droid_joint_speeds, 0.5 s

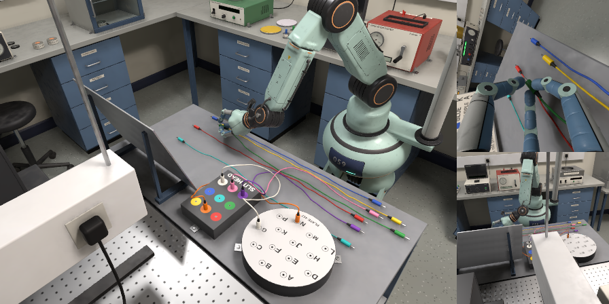R joints 23 24 125 -96 47 -26, 337 -367 48, 1 -84 -55, 0 55 -84, 14, tips 0 -23 147, 11 0 143, -11 0 143. Torso joints 232. Base. Camera 1043 399 766, -53 -57 -63, -70 71 -4

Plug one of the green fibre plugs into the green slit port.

[-0.06, -0.31, -0.57, 1.99, -0.13, -1.67, 1.00, 0.000, 0.000, 0.000, 0.000, 0.000, 0.000, 0.000, 0.000, 0.000, 0.000, 0.000, 0.000, 0.000]
